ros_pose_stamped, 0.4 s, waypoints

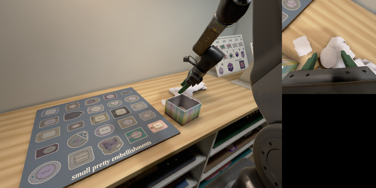R 575 -254 55, 47 24 -85, 61 -79 12, 72. Base. Camera 84 273 403, 77 -41 -49, -48 -88 -1
pose: {position: {x: 0.5750, y: -0.2542, z: 0.0546}, orientation: {x: -0.905, y: -0.325, z: -0.274, w: 0.033}}
gripper: {position: 0.0725}
base: {forward: 0.0000, left: 0.0000, turn_left: 0.000}

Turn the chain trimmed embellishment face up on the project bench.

pose: {position: {x: 0.5754, y: -0.2547, z: 0.0198}, orientation: {x: -0.928, y: -0.222, z: -0.300, w: 0.007}}
